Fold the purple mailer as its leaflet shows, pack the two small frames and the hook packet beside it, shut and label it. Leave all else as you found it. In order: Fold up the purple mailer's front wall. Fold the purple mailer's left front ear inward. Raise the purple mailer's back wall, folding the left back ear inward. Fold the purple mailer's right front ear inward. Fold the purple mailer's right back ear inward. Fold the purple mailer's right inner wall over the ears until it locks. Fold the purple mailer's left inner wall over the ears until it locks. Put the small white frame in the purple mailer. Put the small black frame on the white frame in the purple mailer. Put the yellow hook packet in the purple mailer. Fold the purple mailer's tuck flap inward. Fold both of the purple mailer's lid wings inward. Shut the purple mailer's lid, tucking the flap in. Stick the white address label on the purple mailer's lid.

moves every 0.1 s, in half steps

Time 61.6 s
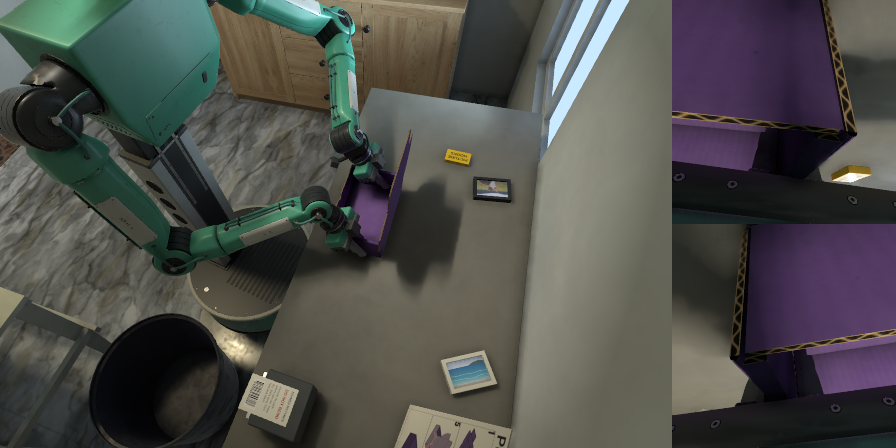C559 R499742373551585483530501595029e383707359 L518743428551585487531496595011e484674526

R489478501 L501504503492498498494
R486458504 L501498503493500496514
R484434504 L499492502
R485418500 L493486502499500496511
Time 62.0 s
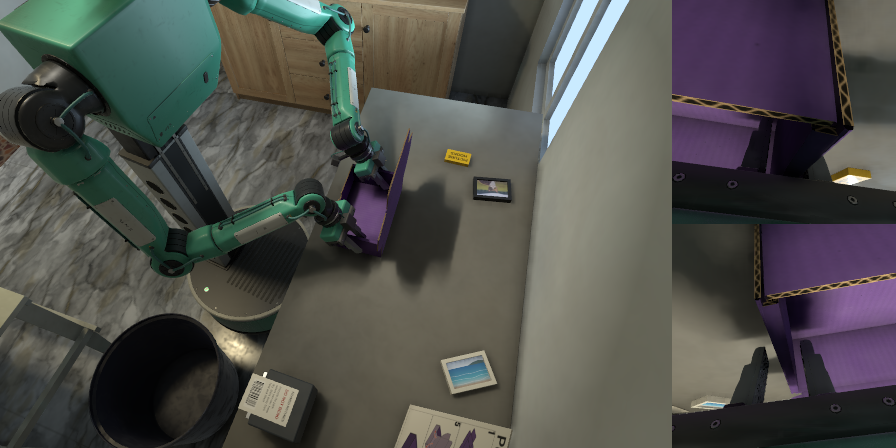C559 R497732374552584484529500596033e381707359 L519742429551584484531500595032e483674528

R491410481499496502500e521488473 L487468502499500497500
R496412459499492502500e528482456 L482446503
R502430432501490504500e524476443 L482424503
R506450412501486504506 L485408502
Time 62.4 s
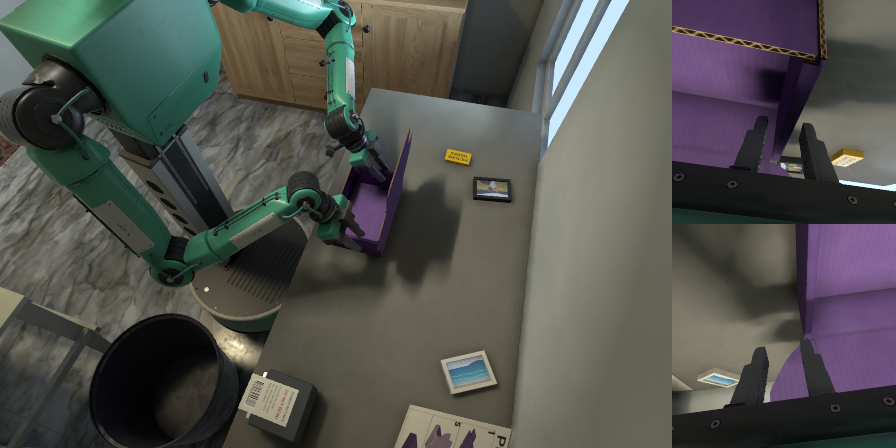C559 R496718366551585486525501597033e385704351 L516732430552584483531500595032e484671531

R508468398501484504500 L491396501e524464505
R506478391501484504516 L496388501501498503500e529462501
R510484388501484504500 L499386502e528462496
R513486389499484504511 L505388506501496503503e528462498
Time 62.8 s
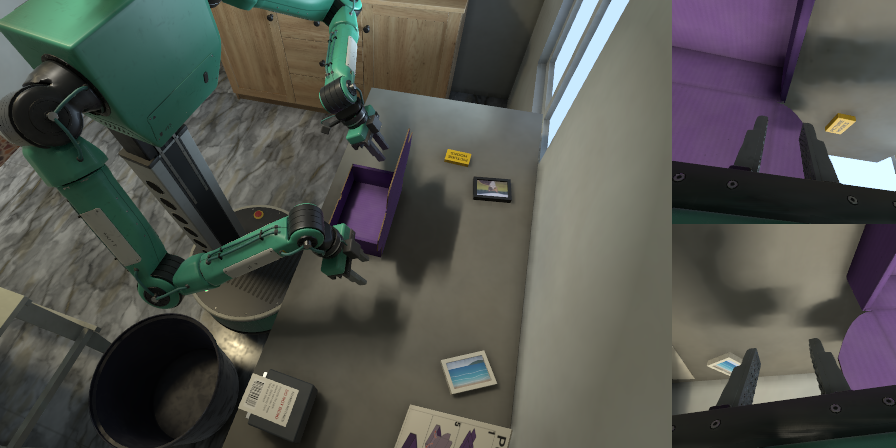C559 R499712344550587493513501599049e386698336 L515709430551584484530500595032e489663532

R522488394499484504500 L518398516501496503500e524458503
R531490399501482504511 L534410527501496504508e518454516
R547492403501482504500 L556432542501496504500e509450532
R557492409499484504511 L575456550501496504509
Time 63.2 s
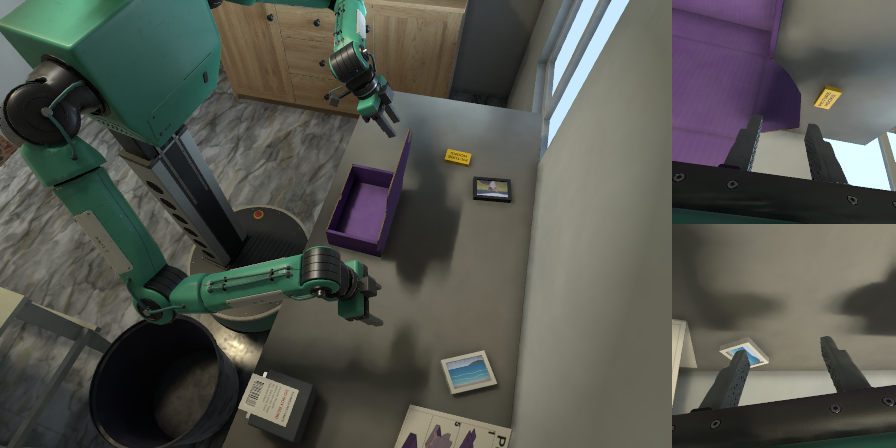C559 R507711320547588500499501600081e391689324 L525690437549586486527500596052e493653536

R569494419499484504500 L591478545
R577496426499484504511 L599490531501498503509
R580498431501484504500 L605496507501496504500
R576500438501484504508 L605498484501496504509
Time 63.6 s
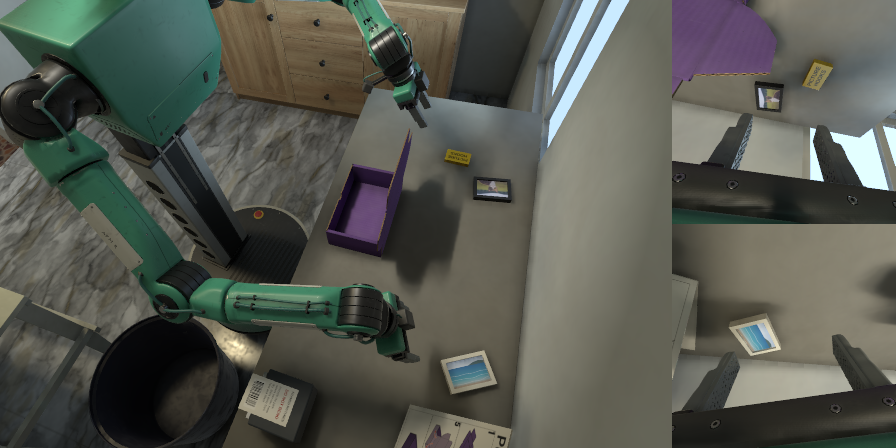C559 R521710305544590505488500599094e407676320 L543688441547587487525501597061e494648538

R559500451499488504500 L603498465501496503500
R539500470497492501500 L598498455501498503509e539502420
R517498486 L594500447501498503500
R504498495 L591506449502496501509
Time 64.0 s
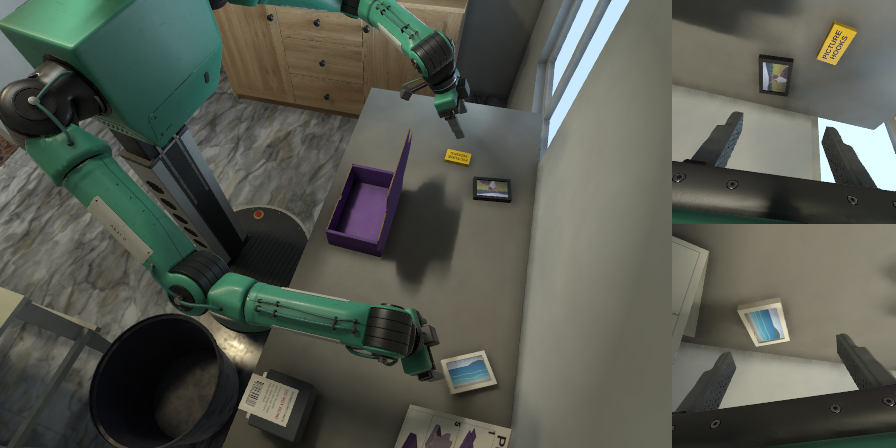C559 R531710298542591508482500598102e419666321 L565689433544589489523501597079e501649523

L585524449502496501500
L577544455501496503509
L559570466
L543592478501498503506
